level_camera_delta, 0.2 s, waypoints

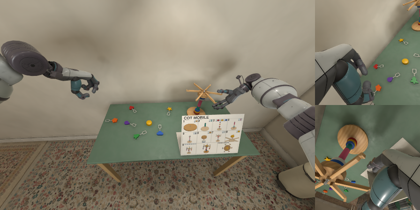R 451 514 607, -98 11 -14, 12 99 -10, 119, tips 22 -13 152, 34 130 154, 9 130 155. L -354 343 443, -1 100 1, -35 0 -94, 8, tips 24 -38 133, 26 -78 135, 9 -54 92. Base. Head -2 43. Camera 788, 0 69 73, 100 0 0

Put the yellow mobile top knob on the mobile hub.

R502494495501501496500t500504501i499500500m500499499 L500500500500500500499t500500500i500500500m500500500 B500500500
